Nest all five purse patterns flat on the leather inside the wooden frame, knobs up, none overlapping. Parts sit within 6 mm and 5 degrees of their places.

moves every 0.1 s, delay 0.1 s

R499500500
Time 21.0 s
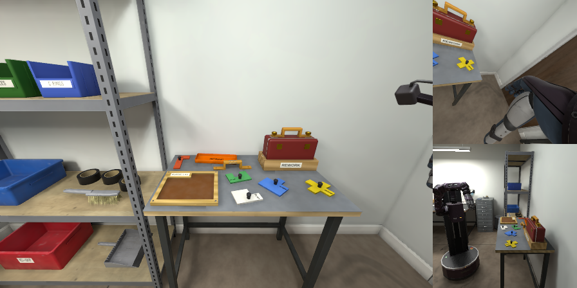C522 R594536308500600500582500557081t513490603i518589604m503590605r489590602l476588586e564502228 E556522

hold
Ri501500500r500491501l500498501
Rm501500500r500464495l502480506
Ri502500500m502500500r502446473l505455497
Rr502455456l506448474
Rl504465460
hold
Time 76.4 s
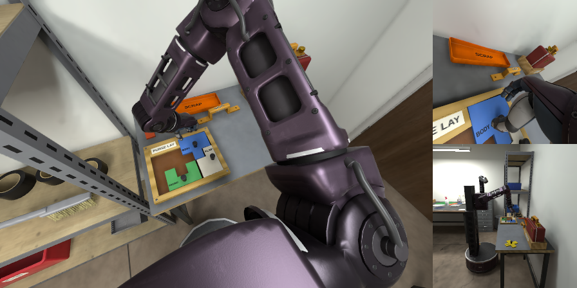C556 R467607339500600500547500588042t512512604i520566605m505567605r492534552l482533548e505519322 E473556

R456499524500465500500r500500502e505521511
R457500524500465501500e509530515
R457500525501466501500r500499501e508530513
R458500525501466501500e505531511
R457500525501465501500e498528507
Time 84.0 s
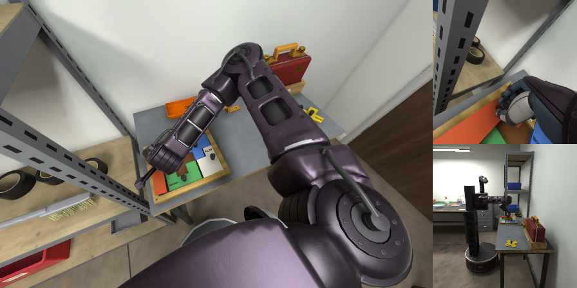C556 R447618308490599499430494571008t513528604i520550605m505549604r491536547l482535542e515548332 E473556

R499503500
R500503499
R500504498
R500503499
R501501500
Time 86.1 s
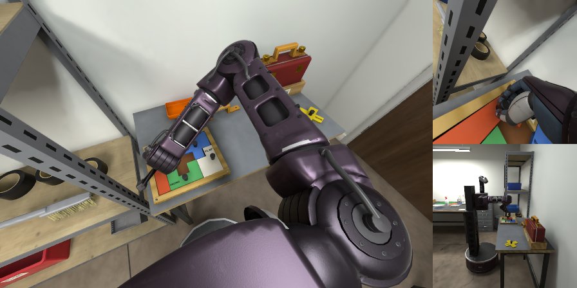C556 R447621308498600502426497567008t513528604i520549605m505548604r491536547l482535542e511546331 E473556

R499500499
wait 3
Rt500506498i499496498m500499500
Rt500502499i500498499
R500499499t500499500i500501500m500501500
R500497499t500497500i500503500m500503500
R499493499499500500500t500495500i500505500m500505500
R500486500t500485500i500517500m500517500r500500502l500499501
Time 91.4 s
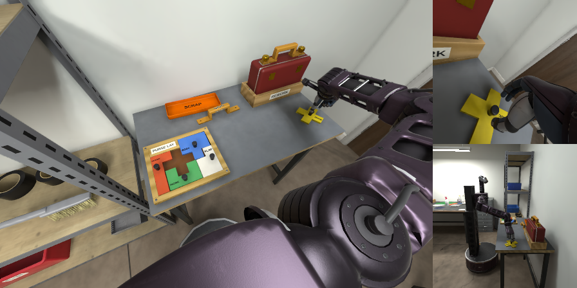C556 R607617378500600500578500562042t513512604i520566605m505567605r492534555l482533550e597553298 E473556

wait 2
R498503500t500512501i500489501m500488500
R497508500
R497513499t500511500i500488500m500487500
R497515499t500510499i500493499m500494499
R498513499t500504500i500493500m500494500
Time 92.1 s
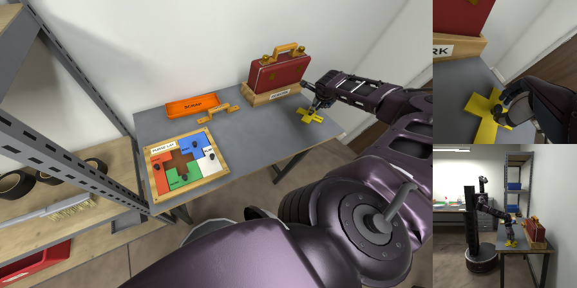C556 R606619378500600500578500562020t513523605i520556606m505555606r492534555l482533550e596553299 E473556

R499508500t500503500
R499504500t500502499i499498499m500497499
Rt501507497i499498498m500497498r500500498l500500498
Rt501512495i499496497m500496497l501500498
Rt501511496r500500497
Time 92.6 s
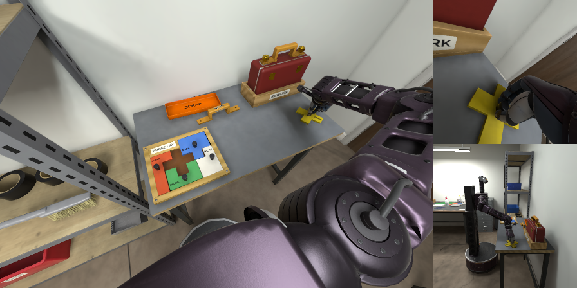C556 R606624378500600500578500562010t513527604i520550605m505550605r492534554l482533549e595553300 E473556

Rt501510497i499494499m500494498l501501498
Rr500500498
Rr500500498l500500498
Rt500510497r500500498l500500498
hold
Rr500500498l500500498
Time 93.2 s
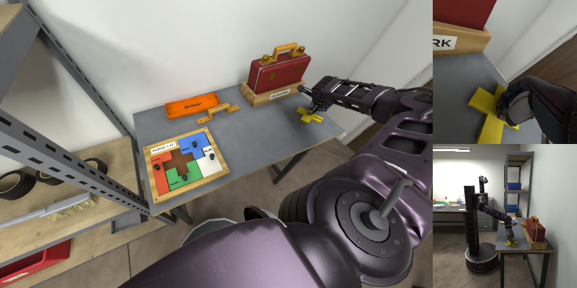C556 R606624378500600500578500562009t513528604i520549605m505549605r492534550l482534545e595553300 E473556

hold
hold
R499493499i499496498r500501498l500501499
R498485499
R495472497500496500500
R489464495500491500500
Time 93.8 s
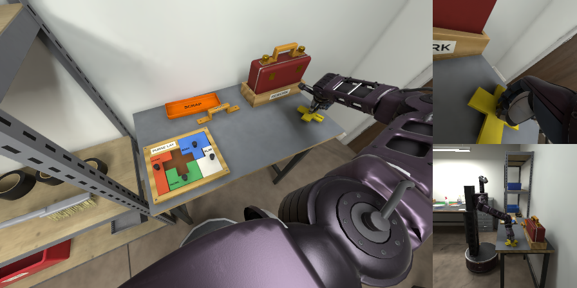C556 R605618377500600500577500563009t513528604i520550605m505549605r492535548l482534544e597553298 E473556

R478466490500481500500t500511496i499495498r499501499l500501499
R466475485500472500500
R460485483500467500500
R459492483500465500500m499494497r500501500e509507477
R459497483500465500500
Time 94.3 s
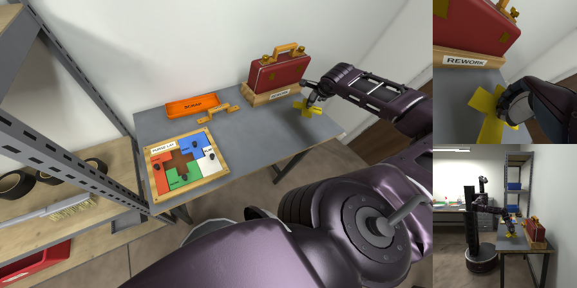C556 R592607372500600500547500588008t513529603i520550604m505550605r491535547l482535543e602553288 E473556

R458499482500465500500
R458500482499465500500
R459501482499466501500
R459501483500465501500
R459501483500465501500
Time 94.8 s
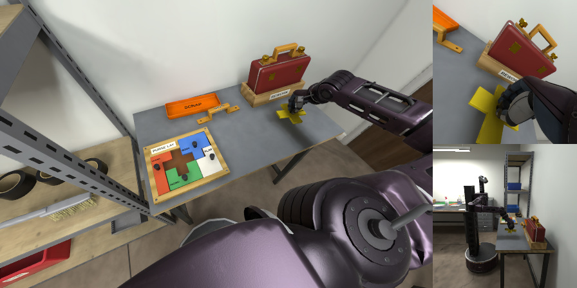C556 R570607362500600500484500599008t513529603i520550604m504549605r491536547l482535543e605555280 E473556

R458500482500465500500e499502502
R458500482500465500500
R458500483499465501500
R459500483499465501500
R458500483499465501500
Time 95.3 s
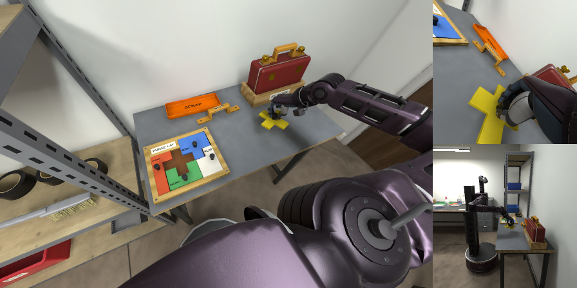C556 R550607354500600500431500572008t513529603i520550604m504549605r491536547l482535543e604554283 E473556

R458500482500465500500
R458500482500466500500
R459500483500466500500
R460500483499466500500
R460500483499466500500
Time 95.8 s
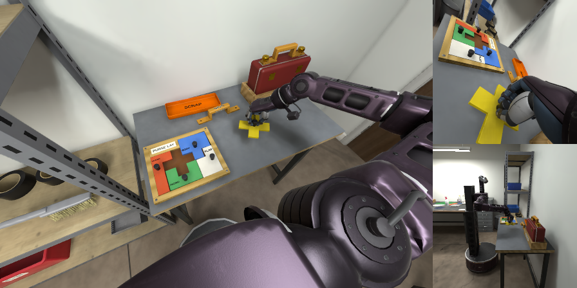C556 R530607345500600500402500520008t513529603i520550604m504549605r491536547l482535543e598552296 E473556

R459500483500466500500
R459499483500465501500
R459499482500465500500t499510497i500496499m500493497
R460500482500466500500
R459500482500466500500
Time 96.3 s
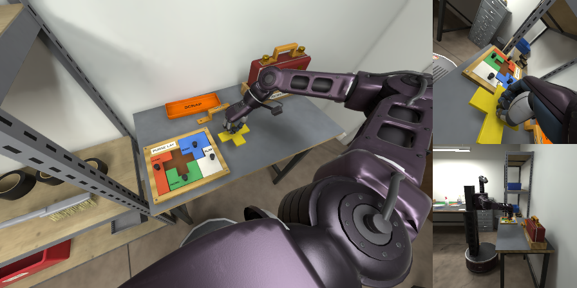C556 R512607337500600500406500467008t512529603i520550605m504549605r491536547l482535543e588550309 E473556

R459500483500466500500
R459499482500466500500
R459499482500466500500
R460500482500466500500
R460500482500466500500
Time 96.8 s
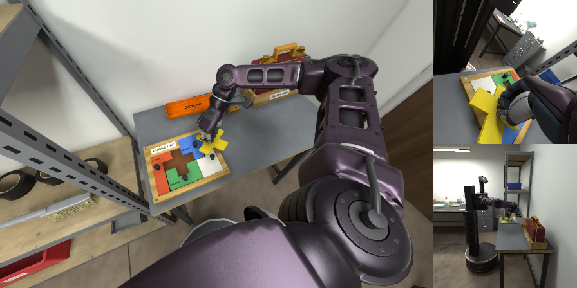C556 R490607328500600500446500416008t512529603i520549605m504549605r491536547l482535543e561550328 E473556

R460500482500466500500
R459501482499466500500
R460504482499466500500
R462507483499468500500
R468514485499472500500
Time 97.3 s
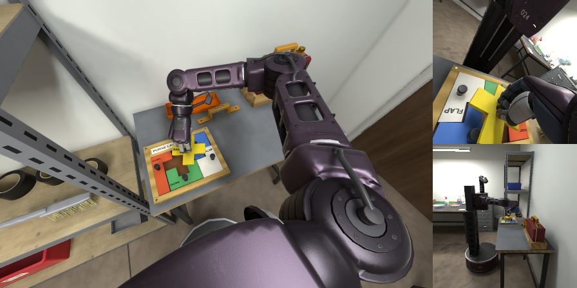C556 R473608320500600499496499400008t512529603i520549605m504549605r491536547l482535543e537552334 E473556

R476519489498480500500
R486519494498488500500
R495514498498495500500
R500508499
hold
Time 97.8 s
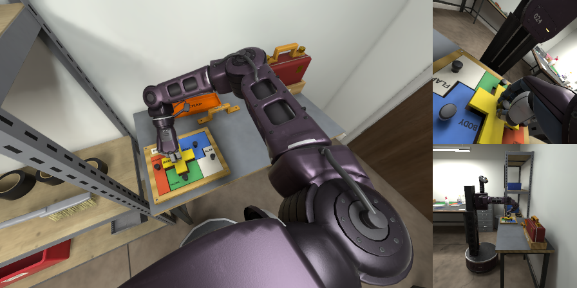C556 R464616316501600495522495403008t512529603i520549605m504549605r491536547l482535543e516550332 E473556

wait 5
R500500498
hold
hold
hold
Rt501510497m500492496
hold
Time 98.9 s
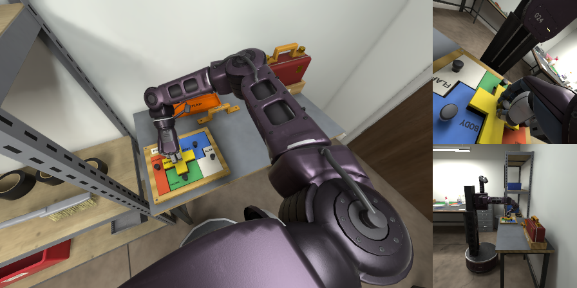C556 R465617316501600495521495402008t512529603i520549605m504549605r491536547l482535543e516550332 E473556

hold
R499500499499499502500
R499500499498499505500
R499501499497498506500
R499501499497498506500
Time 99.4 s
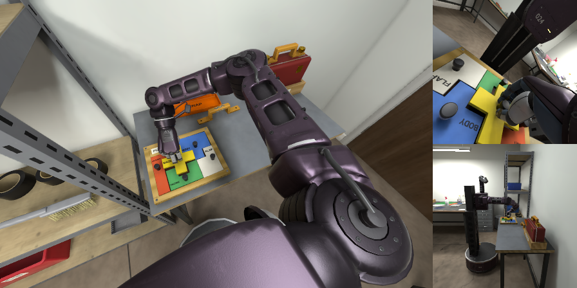C556 R464617316497600493523494403008t512529604i520549605m504549604r491536547l482535543e518552333 E473556

hold
R500500499499500501500
hold
hold
hold
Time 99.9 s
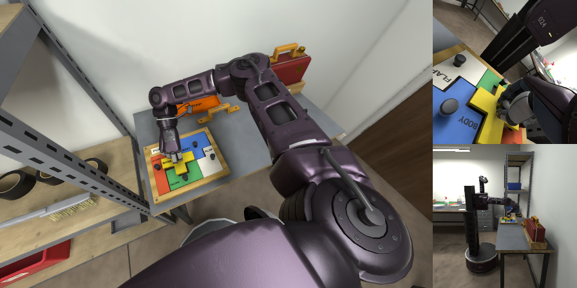C556 R464618316493599490524492403008t512529604i520549605m504549604r491536547l482535543e519553333 E473556

R499500498500499500500
R499500497501496500500
R500501497501495500500
R500502498
R500503499
hold
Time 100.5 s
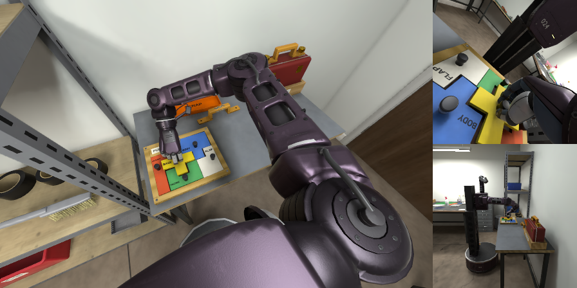C556 R464618316494599491529493405008t512529604i520549605m504549604r491536547l482535543e517552333 E473556

R500501499
R501500499
R502500500
R502500500
Re496483499
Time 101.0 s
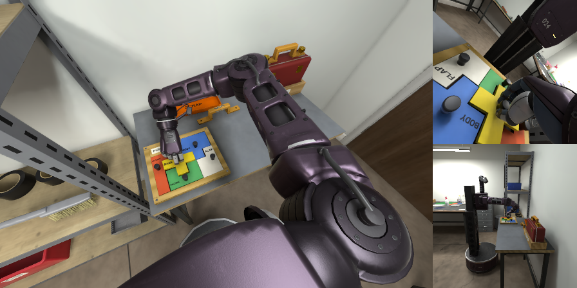C556 R465619316494599491529493404008t512529604i520549605m504549604r491536547l482535543e518553333 E473556

R501500499
hold
R500499499
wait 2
R499500499501500500500
R499500499502501499500
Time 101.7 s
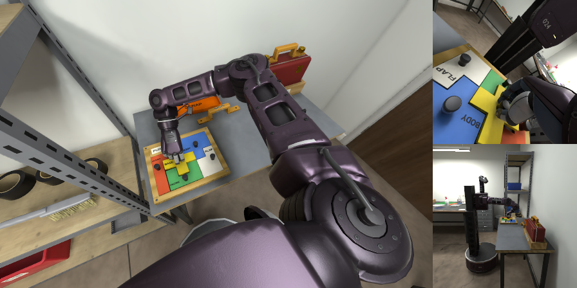C556 R465619316494599491529493404008t512529604i520549605m504549604r491536547l482535543e518553333 E473556

R498501498502501497500
R498502498502500496500
R498503498502500496500
R498503499502500497500
R499503499501500498500
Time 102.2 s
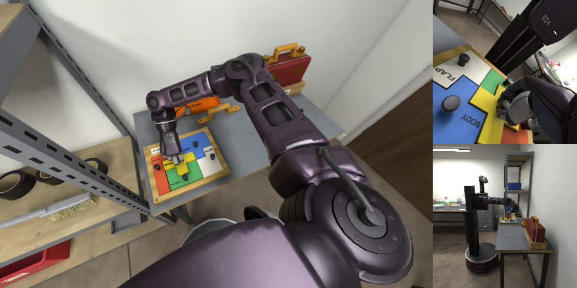C556 R465620316498600494528494404008t512529604i520549605m504549604r491536547l482535543e516553332 E473556

R499503499501500498500
R500502498
hold
hold
hold
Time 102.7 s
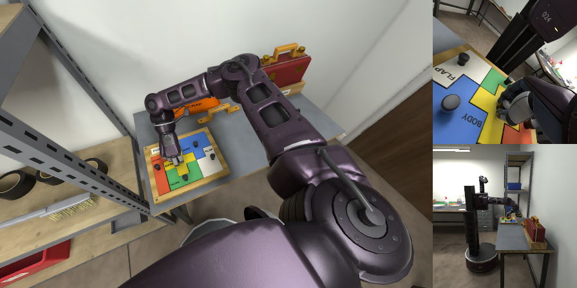C556 R465622316501600495528495404008t512529604i520549605m504549604r491536547l482535543e514553332 E473556

R499499499t500505499i499498500m500496498
Rt499500500i500499500m500499500
R499498499t500498500i500502500m500502500
R500497499t500496500i500504500m500504500
R500493499t500490500i501512500m500512500r500500501l500500501
R500488498501500500500t500477500i500522500m500523500r500500503l501497503
R500477498502500500500t500482500m501519500r500499503l500499503
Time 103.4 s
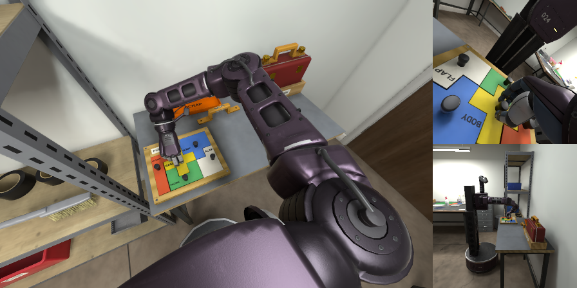C556 R465620316501600495528495404023t512522604i521557605m504557605r491536548l481535543e514551332 E473556

R502467496503500501500m501512500r500498505l501498505e503464499
R506457493503500501500r500499503e509457498
R510453489503500500500r500500503l501499503e515459497
R514451486r500500502e516458494
R515454485l500500501e518460492
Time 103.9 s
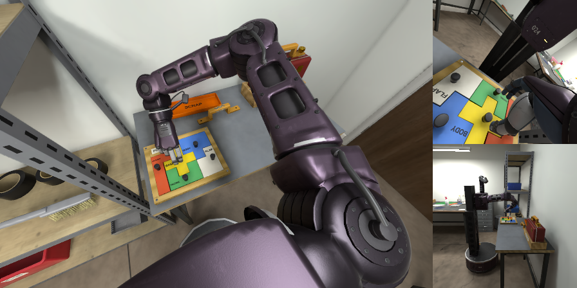C556 R468601313500600500528500404054t512506604i520573605m505573605r492535553l482533549e520531331 E473556

R514461486500500500500r500500501l500500501
R511469488r500500501
R508478492e510485495
R505487494e505488496
R501494497r500499501
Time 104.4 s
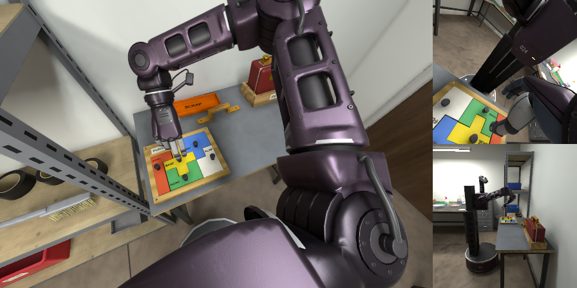C556 R473585308499600500528501404054t512506604i520573605m505573605r492534555l482533550e526520328 E473556

R500498498
hold
hold
hold
hold
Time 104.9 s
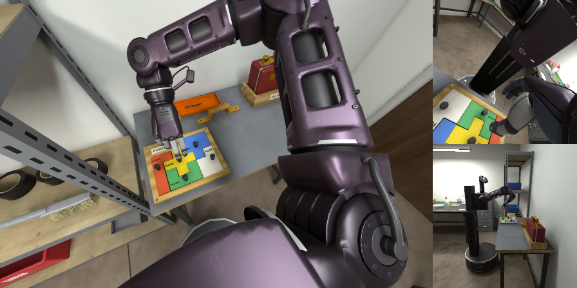C556 R474584308500600500528500404054t512506604i520573605m505573605r492534556l482533550e527520328 E473556

hold
hold
hold
hold
hold
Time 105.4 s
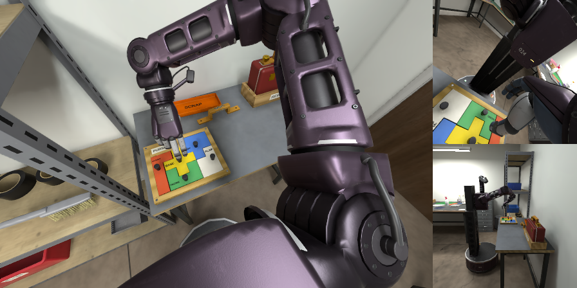C556 R474584308500600500528500404054t512506604i520573605m505573605r492534556l482533550e527520328 E473556

done
